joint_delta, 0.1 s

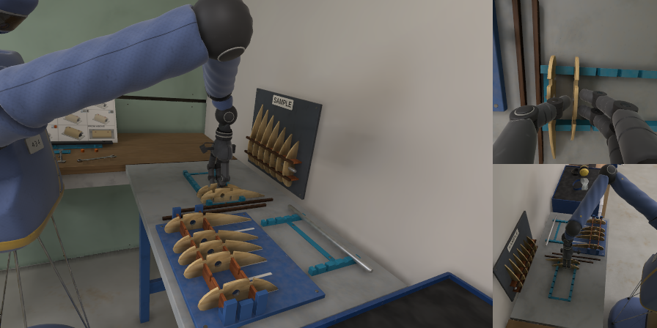R joints 118 14 -115 106 -63 22 82, 695 64 58, -1 5 -100, -16 99 5, 12, tips 0 -18 176, 15 17 178, -15 17 178. Torso joints 576. Base. Camera 439 -945 497, 32 89 -32, 95 -30 11

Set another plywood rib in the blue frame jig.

R500500500500500500500492t500505500i500495500m500495500 B500500500
